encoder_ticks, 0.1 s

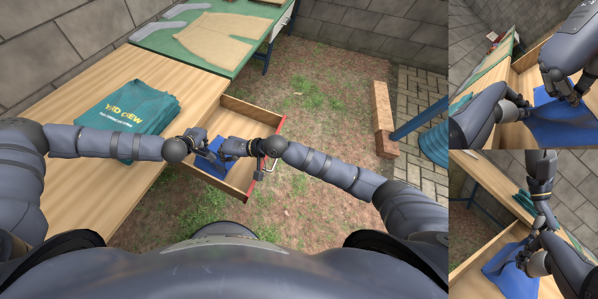R joints 32 39 -65 109 60 -35 -19, 420 0 782, 9 28 -95, 30 90 30, 0, tips 15 38 125, 23 49 125, 6 49 126, -10 43 56, -22 42 51. L joints 68 41 -109 117 9 -60 89, 476 86 787, 14 -5 -99, -94 30 -15, 0, tips 16 -42 126, 27 -50 126, 6 -51 127, -10 -43 56, -22 -42 51. Torso joints 686. Base. Head 0 60. Camera 117 0 1381, 50 0 -87, 0 -100 0
2409,2486,1309,3283,2729,1646,1831,0,15,38,125,23,49,125,6,49,126,-10,43,56,-22,42,51,2818,2510,812,3375,2146,1367,3066,0,16,-42,126,27,-50,126,6,-51,127,-10,-43,56,-22,-42,51,686,0,0,2048,2049,2731

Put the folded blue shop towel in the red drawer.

2424,2486,1297,3246,2782,1657,1781,0,19,72,108,19,32,118,4,33,116,-10,42,56,-21,41,51,2822,2485,814,3327,2182,1396,3045,0,20,-79,107,18,-32,117,4,-32,115,-10,-42,56,-22,-42,51,686,0,0,2048,2048,2730
